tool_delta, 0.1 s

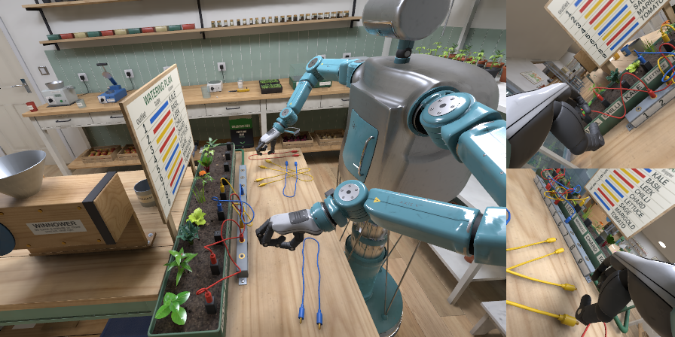R 17 592 1039, -25 97 -5, -82 -24 -51, 20, tips 17 22 106, 17 71 108, 6 44 74. L 18 480 389, -36 93 -1, 93 36 3, 12, tips 17 -28 106, 18 -66 108, 7 -43 74. Base. Camera 652, -4 54 84, 100 7 0

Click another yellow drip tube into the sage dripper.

R498477508514495478491t501507500i501495500m500500500 L500500500500500500499t500499500i500500500m500500500 B500500500
